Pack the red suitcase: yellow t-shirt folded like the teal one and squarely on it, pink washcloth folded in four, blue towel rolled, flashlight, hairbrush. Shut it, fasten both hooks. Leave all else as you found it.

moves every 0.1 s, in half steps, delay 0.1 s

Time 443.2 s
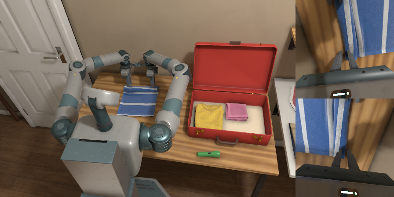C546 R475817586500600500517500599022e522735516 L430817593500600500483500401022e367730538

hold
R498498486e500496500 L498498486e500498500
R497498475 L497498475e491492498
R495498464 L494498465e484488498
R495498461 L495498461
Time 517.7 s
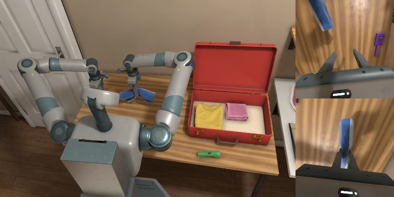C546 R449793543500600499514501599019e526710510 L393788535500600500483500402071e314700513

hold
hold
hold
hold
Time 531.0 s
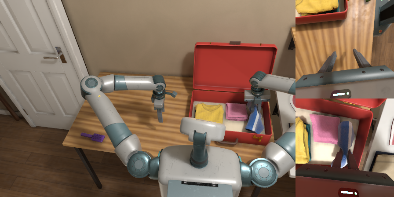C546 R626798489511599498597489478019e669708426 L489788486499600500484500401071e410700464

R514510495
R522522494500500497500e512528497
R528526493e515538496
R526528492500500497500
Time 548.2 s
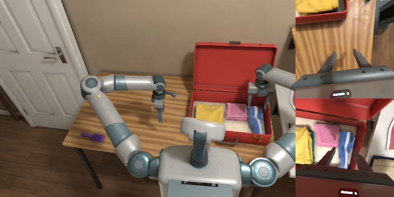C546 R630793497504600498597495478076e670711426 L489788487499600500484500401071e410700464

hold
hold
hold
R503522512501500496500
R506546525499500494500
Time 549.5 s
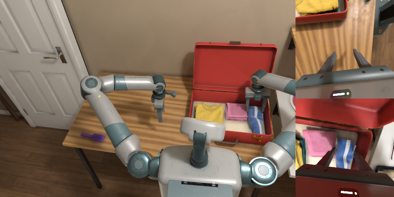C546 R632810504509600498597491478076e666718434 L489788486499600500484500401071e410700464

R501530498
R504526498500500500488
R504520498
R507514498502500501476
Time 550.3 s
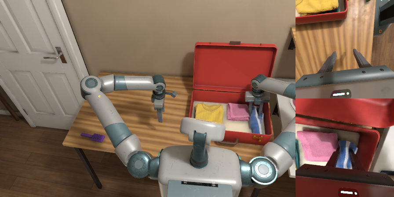C546 R633818504508600498597492478043e667723434 L489788486499600500484500401071e410700463

R501494498500500503490
R501492498500500503490
R500492497500500503490
R500490497500500503492
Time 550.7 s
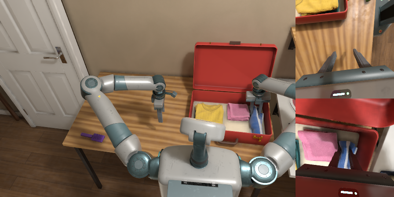C546 R634817504506600499597494478025e668723434 L489788486499600500484500401071e410700463

hold
hold
hold
hold
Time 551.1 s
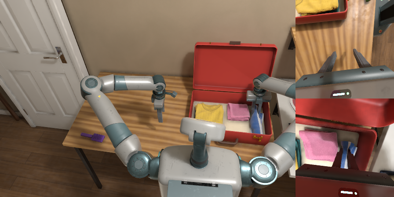C546 R634816504505600499597495478019e668723433 L489788486499600500484500401071e410700464

R498478499511498498500
R497458498521498499500e520476467
R495444496530498497500
R494442495530498497500
R490446497528500496500
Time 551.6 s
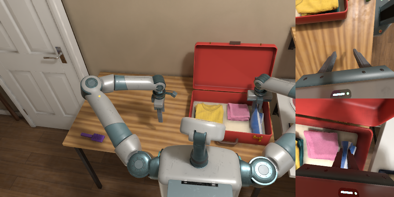C546 R633811504506600508598496479019e671720428 L489788486499600500484500401071e410700464

R487450500525500497500
R483452500524500498500
R477454497523498500500
R471456498522498501500
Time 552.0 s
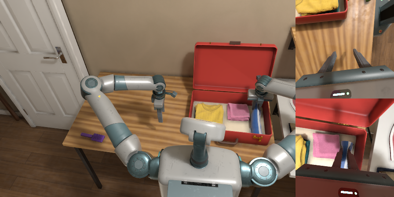C546 R632803504508597523598497478019e675717421 L489788486499600500484500401071e410700464

R470462497520500500500
R477474497
R487486498
R494494498
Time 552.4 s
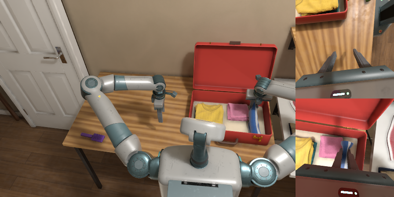C546 R627797504508594534598500478019e677715418 L489788486499600500484500401071e410700464

hold
hold
hold
hold
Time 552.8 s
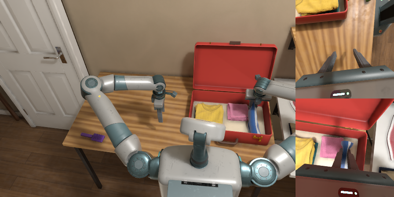C546 R626796504508593535598500478019e677715418 L489788486499600500484500401071e410700464

hold
hold
hold
R497510500497500500500
R493520502494500501500e490504520
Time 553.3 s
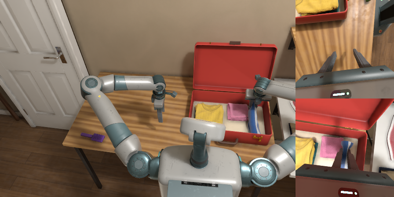C546 R626796504508593535598500478019e677715418 L489788486499600500484500401071e410700464

R493530502490500503500e485504526
R495530504488500503500e485504526
R503530502486500502500e485506526
R513530502484500501500
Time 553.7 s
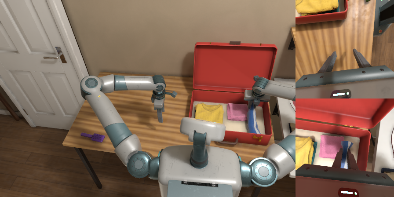C546 R626801504506595529598500478019e675716421 L489788486499600500484500401071e410700464

R524530501484500498500
R531530499482500497500
R537528498482500497500
R538528499481500498500
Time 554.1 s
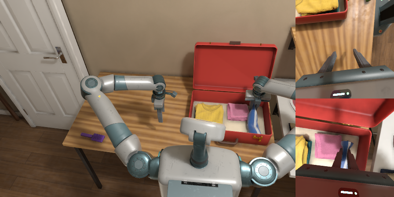C546 R630807505507598520598497478019e673717424 L489788486499600500484500401071e410700464

R536528499481500498500
R532526501482500497500
R523526500482502497500
R514524501484502498500
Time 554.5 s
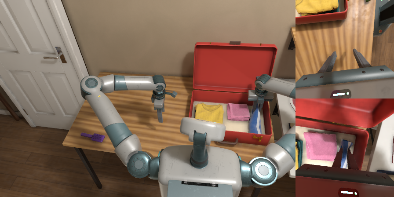C546 R636812505508599509598494479019e672720428 L489788486499600500484500401071e410700464

R507520500484502498500
R503516500486500499500
R501510498
hold
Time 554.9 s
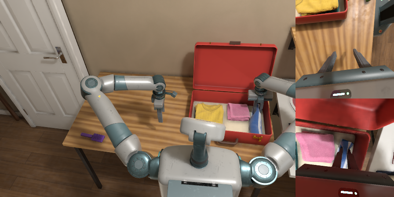C546 R637815505509600500597492479019e669722432 L489788486499600500484500401071e410700464

hold
hold
R498502499500500500508
R497504500500500500517
R496504499
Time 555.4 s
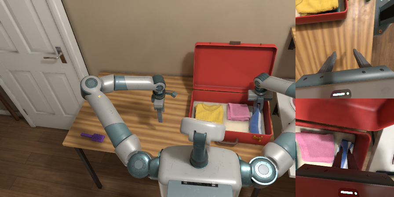C546 R637816505509600499597491479021e668722433 L489788486499600500484500401071e410700464

R493502500500500500514e492494507
R491496498e491494508
R490490500
R491480498
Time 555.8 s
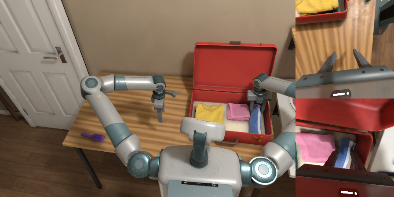C546 R636817506508600499597492479050e667722434 L489788486499600500484500401071e410700464

R491470498500500500503
R491456498
R491444498500500503500
R491430496
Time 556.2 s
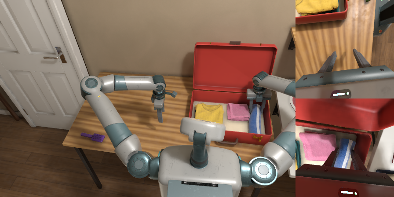C546 R635813506508600499597492479053e667720434 L489788486499600500484500401071e410700463

R492424494500500503500
R496440495e498472493
hold
hold
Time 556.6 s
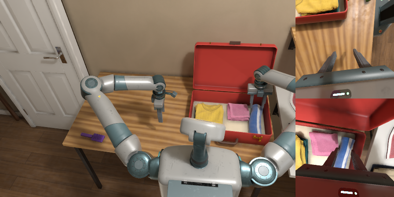C546 R634801505507600499597493479053e667715432 L489788486499600500484500401071e410700463

R498498499
hold
hold
R486470485500492503500 L472498497500500500496
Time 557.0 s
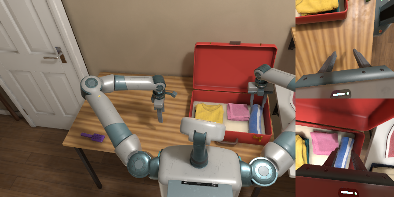C546 R634800505507600499597493479053e667714432 L489788486499600500484500401071e410700464

R473444472500484507503 L445498493500502500493
R460422460500476510500 L420498492
R452420454500472510500 L410498490501502498497
R449434451501470508500 L406500491e425528443
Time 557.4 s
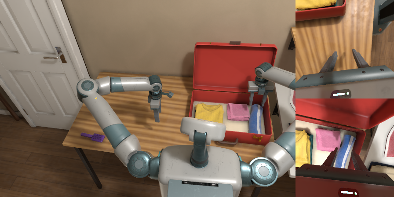C546 R631794502504600500599496486056e669712429 L482788486500600500483500401064e403702460

R447450450501468506500e503478482 L405500493500504500500e426528439
R445468451500466503500e500480490 L401500495e428532436
R440480447499464502500e496484495 L396500494500504500497e428538433
R435488443499462502500e496488499 L391502495500504500500e429544428
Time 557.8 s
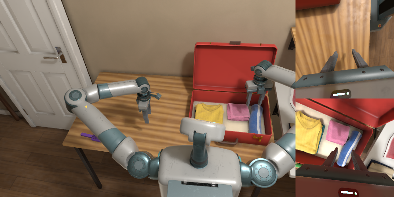C546 R622784494500600501600499504056e670708424 L467788485500600500481500402061e390707449

R430492440499460502500 L385502496e433550426
R427492437499458502500 L381502495499504502500e435552423
R424492435500456500500 L377504497500504503497e439554421
R422492434500454500500 L375506496500504503500e446554422
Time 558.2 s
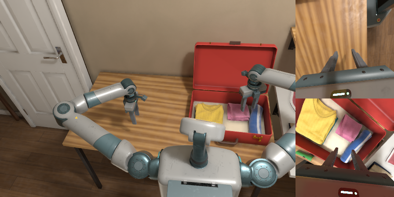C546 R611783485500600501597500526056e670706424 L448788485501600500479500402058e378715436

R419494431500452500500 L374508497502504501500e452556421
R419496431497452500500 L375508496500504500500
R416496432497452500500 L377508497499506502497
R416496432497452500500 L380510497
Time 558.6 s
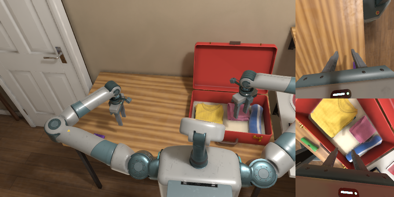C546 R597782474500600501586499551056e667703426 L427790485501600500477500403055e369725422

R416496432499452502500 L384510497500504503500
R419498431499454502500 L388512495500504503500
R421500432499456502500e454480541 L392512496
R421506435499456502500e449482544 L400514497502504501500
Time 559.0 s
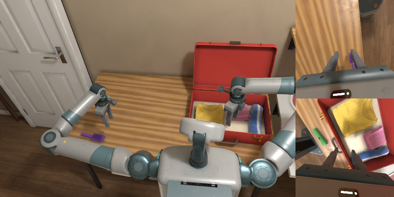C546 R583781463500600500569499573056e661700432 L407792484501600500474500403052e364734411

R423516436500456500500e441486551 L407520497502504501497
R424534438499456502500e436500557 L411526495502504501500
R424550438499456502500 L415532496500504503500
R423566439499456502500 L418538496
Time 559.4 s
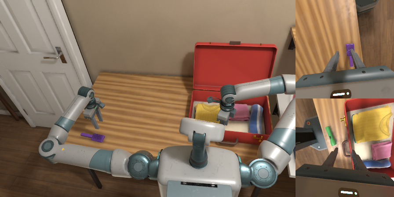C546 R570784453501600501548499588056e651697440 L391795484501600500472500404049e362740405

R423578439499454502500 L422542496500504503500
R423586439500454500500 L422546496
R426584442499456502500 L430546497
R450560457500468503500 L451532495500502500500
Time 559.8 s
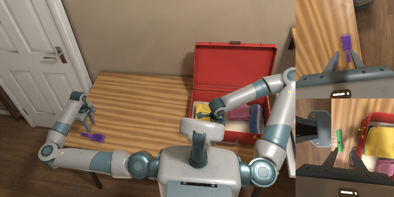C546 R557796443501600500524500597056e636702453 L377802484500600500470500405049e361743401

R473532477 L475516496
hold
hold
R501498498500500500500
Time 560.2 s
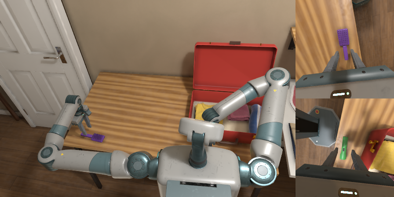C546 R550804438500600500510500599056e627708460 L371807484501600500469500405049e361744399

hold
hold
R500522497500500500497 L501516498
R498544499500500500496 L500536497502500501497
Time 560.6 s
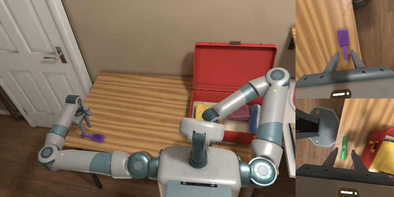C546 R550804438500600500510500600056e627708460 L371807484500600500469500405049e361744399

R497564498e479550524 L497552498
R494568501 L497558498
R493568500 L497558498
R494566498 L498556496500502500500
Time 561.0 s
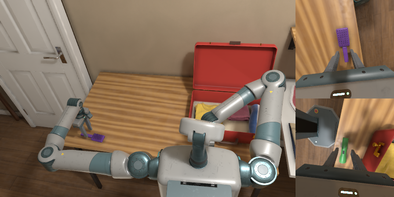C546 R549813438500600500510500599052e624714463 L370814484500600500469500405046e361745399

R497546498 L498538496
L500520497
hold
hold
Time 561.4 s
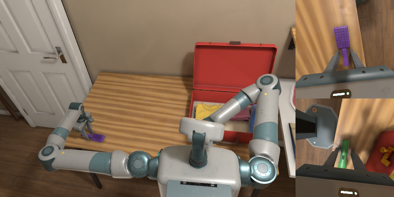C546 R548821438500600500510500599052e622722466 L370822483500600500468500405046e361745399

hold
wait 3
R504500498
hold
hold
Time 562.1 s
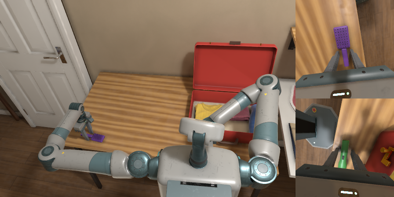C546 R548821438500600500510500599052e622722466 L370822483500600500468500405046e361745399

hold
hold
R501498498500500500495 L501496498500500500495
hold
R501498498500500500495 L501496498500500500495
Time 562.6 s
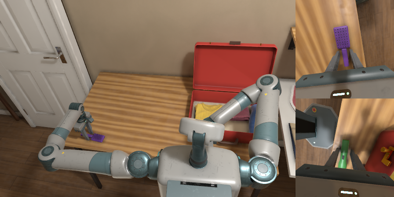C546 R549822438500600500510500600047e622722466 L370822483500600500468500405041e361745399

hold
R501500498500500500495 L501498498500500500495
hold
R501500498500500500495 L502498497500500500495
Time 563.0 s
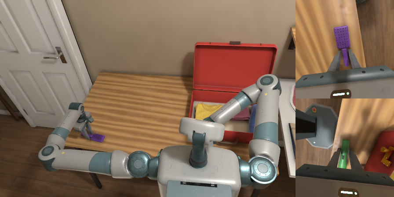C546 R549822438500600500510500599036e622722466 L370822483500600500468500405032e361745399

hold
R501498498502500501495 L502496497502500501496
hold
R501498498500500500497
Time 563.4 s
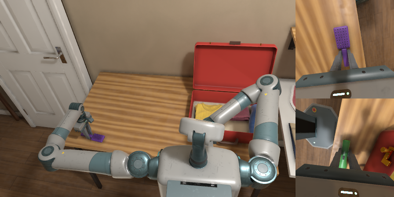C546 R549822438500600500510500599027e622722466 L370822483500600500468500405023e361745399

L501496498500500500500
R501498498500500500495 L501498498500500500495
hold
L501498498500500500495
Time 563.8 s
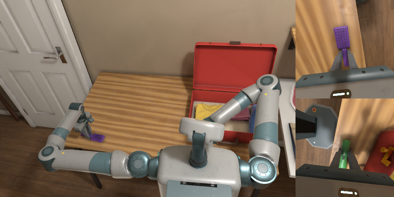C546 R549822438500600500510500599027e622722466 L370822483500600500468500405022e361745399

hold
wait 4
R504458498500502500500 L506464499
R506416499500506500500 L511432498500502500500
R507384500500510500500 L520406500500504500500
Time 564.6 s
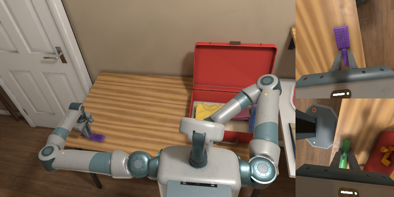C546 R549821438500600500510500599027e623722466 L370821483500600500468500405021e361745399

R511382498500512500500 L528404499500506500500
R514396501500516500500e528414456 L533412503500508500500
R518412503500518500500 L539422502500508500500
R520430507500522500500 L546432502498510499500
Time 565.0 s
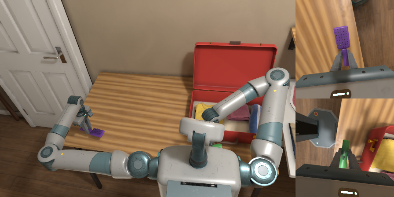C546 R550802439500600500517500599027e627706459 L373807484500600501466500406021e361743399

R527444511500524500500 L554440501498514499500
R535454517500530500500 L567446501500518500500
R545458524500534500500 L580450500500522500500
R554460531500538500500 L593450500500524500500
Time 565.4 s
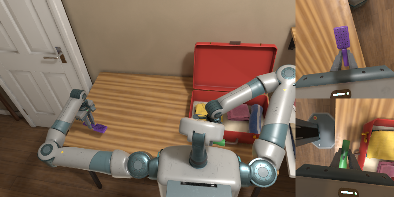C546 R554792440500600500530500595027e634698453 L382796484500600500459500409021e362741402

R561462536500542500500 L603454500498526499500
R565468540500544500500 L612458502498528499500
R569472542500546500500 L616462500498530499500
R569476542501546498500 L617466501500532500500
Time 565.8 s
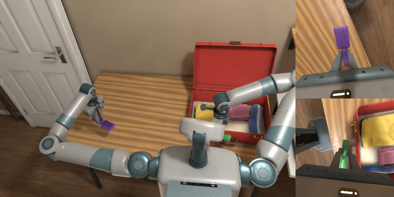C546 R563786446499600500551500586027e646697444 L398789485500600500446500416021e363736409

R567480544501546498500e552500451 L617470501501532498500e522454560
R564484541501544498500e543500457 L613476500501530498500
R560488540500542500500 L608480499500528497500
R555494537500540500500 L604484499498526499500
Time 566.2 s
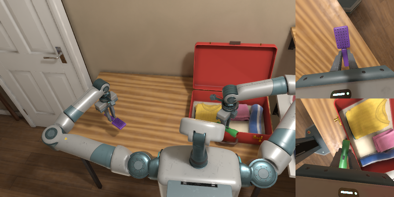C546 R574782454500600500572500570027e656697435 L417784485499600500432500427021e367729418

R553498535500540500500 L600488501498524499500
R553500535501542498500 L594490501500524500500
R553500535501544498500 L592492502501522498500
R552502537501546498500 L590492500501522498500
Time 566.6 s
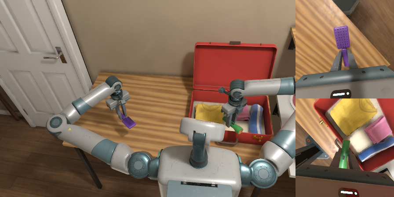C546 R583782460499600500586501551027e662699430 L433782486499600500422499438021e372723428

R552504537500548500500 L591492499500522497500e542462560
R553506540500550500500 L590492500500522500500
R551506539500550500500 L590492500500522500500
R549508537501548498500e512506487 L588492499500522500500
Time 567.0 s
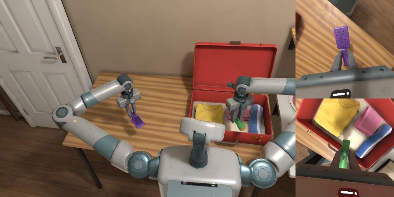C546 R592783467500600500597501525027e666701427 L448781486500600500414500448021e378717438

R546510535501544498500e511506488 L588494499500522497500
R543510533501542498500e509506492 L588494499500522497500
R538512529500538500500e509510494 L590496500501522498500
R533514525500534500500 L593496503500522500500
